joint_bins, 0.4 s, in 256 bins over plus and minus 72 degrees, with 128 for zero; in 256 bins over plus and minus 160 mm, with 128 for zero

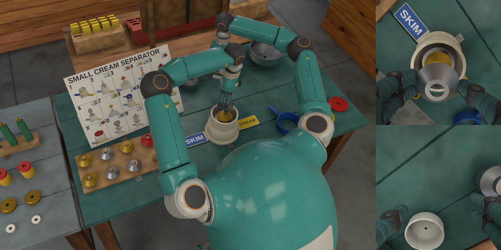R joints 116 61 -80 74 101 -92 -13, 610 -235 124, 0 0 -100, 63 77 0, 80, tips 0 -49 145, 12 48 146, -12 48 147. L joints 143 26 -87 88 -61 82 39, 395 -122 180, -1 0 -100, 64 -77 -1, 51, tips 0 34 145, 12 -35 147, -12 -34 146. Torso joints 394. Base. Camera -264 448 1174, 51 -31 -80, -50 -87 2

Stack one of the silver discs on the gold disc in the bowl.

128 128 128 128 128 128 128 162 128 128 128 128 128 128 128 128 128 122 126 124 132 122 121 131 73 128 128 128 128 128 128 128 128 128 128 128 128 128
